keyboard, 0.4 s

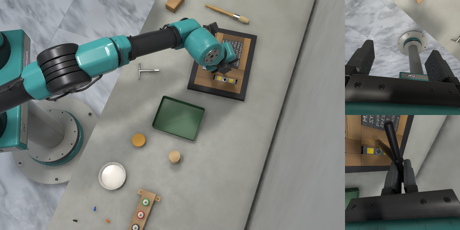R 158 999 503, 51 85 15, 81 -53 24, 9. L -111 859 865, 0 100 0, 10 0 -99, 94. Camera 1952, -3 95 31, 100 3 0

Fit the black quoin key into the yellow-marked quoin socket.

R> d9 f16 s28 q3 x9
